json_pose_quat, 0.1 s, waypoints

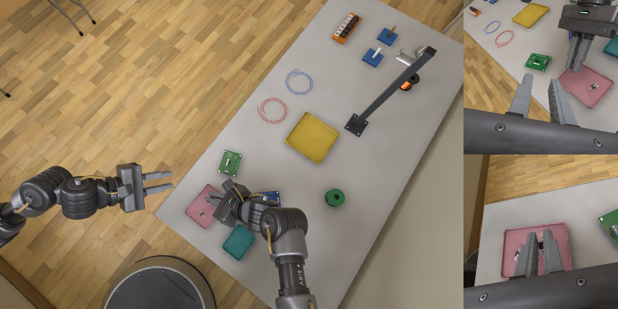R 544 48 861, -13 72 -68, 99 10 -8, 9. L 500 152 975, 72 -46 -52, -69 -54 -48, 23. Camera 461 -78 1713, 25 18 -95, 60 -80 1
{"right": {"position": [0.544, 0.048, 0.861], "rotation": [0.322, -0.626, -0.669, -0.239], "gripper": 0.009}, "left": {"position": [0.500, 0.152, 0.975], "rotation": [0.010, -0.727, 0.479, -0.491], "gripper": 0.023}}

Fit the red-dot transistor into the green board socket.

{"right": {"position": [0.551, 0.059, 0.872], "rotation": [0.367, -0.757, -0.513, -0.170], "gripper": 0.000}, "left": {"position": [0.499, 0.153, 0.975], "rotation": [0.009, -0.728, 0.478, -0.491]}}
